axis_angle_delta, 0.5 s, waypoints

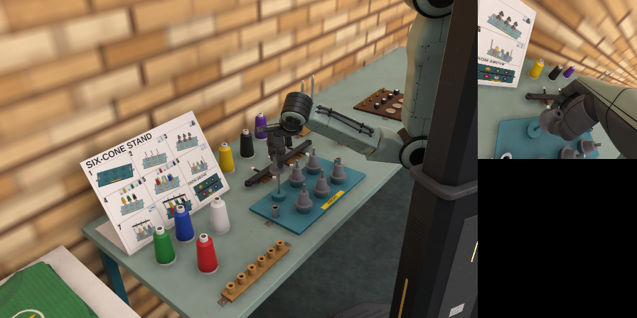R 335 260 985, 3 -1 -100, 98 -21 3, 23, tips 19 34 149, 31 76 150, 8 75 150, -13 52 67. Base. Camera -668 752 1667, 80 -29 -52, -38 -92 -7

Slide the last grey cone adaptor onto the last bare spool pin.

position: 0.0 0.0 -0.6; rotation: 0.21 0.10 -0.97 0.5; gripper: 0.9; thumb: 0.1 1.4 -0.3; index: -0.1 -0.8 -0.2; middle: 0.0 -0.6 -0.2; ring: 0.0 0.0 0.0
base: 0.0 0.0 0.0
